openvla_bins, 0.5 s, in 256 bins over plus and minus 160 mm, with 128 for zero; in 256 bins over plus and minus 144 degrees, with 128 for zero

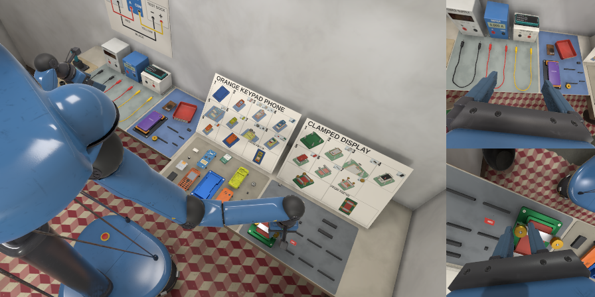R 198 317 1061, -8 59 80, -100 -5 -6, 32. L -552 -285 1221, 35 7 94, 78 54 -33, 94. Base. Camera 1879, 8 -60 -80

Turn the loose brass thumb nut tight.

128 128 128 132 95 84 86 128 128 128 128 128 128 255 128 128 128
